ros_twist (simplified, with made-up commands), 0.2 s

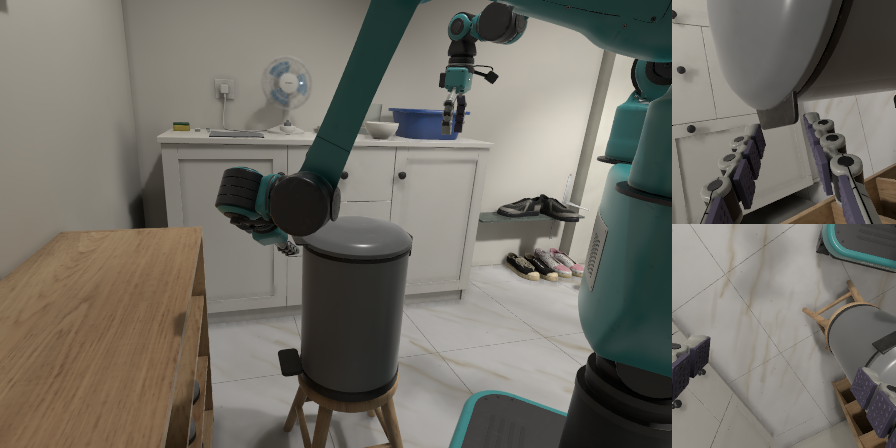R 444 -341 877, 0 0 -100, 0 100 0, 116. L 639 119 668, 24 -80 -55, -42 42 -80, 38. Camera 184 744 941, 46 -83 -30, -87 -50 4

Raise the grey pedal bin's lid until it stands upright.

right_twist: {linear: {x: 0.000, y: 0.000, z: 0.000}, angular: {x: 0.00, y: 0.00, z: 0.00}}
right_gripper: {position: 0.116}
left_twist: {linear: {x: 0.010, y: -0.039, z: 0.028}, angular: {x: 0.02, y: -0.16, z: -0.09}}
left_gripper: {position: 0.038}
